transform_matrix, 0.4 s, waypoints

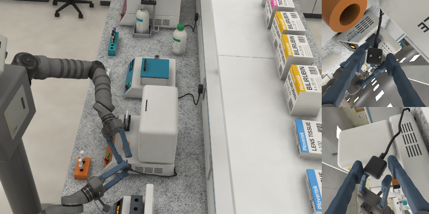R 573 -99 152, 64 77 4, -2 7 -100, 51. L 561 -45 162, 53 -78 -34, 61 7 79, 41. Camera 813 -1083 1478, -8 72 -69, 99 15 5
right matrix: 0.769 -0.023 0.639 0.573 -0.636 0.074 0.768 -0.099 -0.065 -0.997 0.042 0.152; gripper: 0.051
left matrix: 0.585 0.615 0.530 0.561 0.628 0.071 -0.775 -0.045 -0.514 0.786 -0.344 0.162; gripper: 0.041

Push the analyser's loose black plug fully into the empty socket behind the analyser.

right matrix: 0.769 -0.022 0.639 0.573 -0.636 0.075 0.768 -0.100 -0.065 -0.997 0.043 0.153; gripper: 0.041
left matrix: 0.584 0.613 0.533 0.567 0.630 0.074 -0.774 -0.054 -0.513 0.787 -0.343 0.158
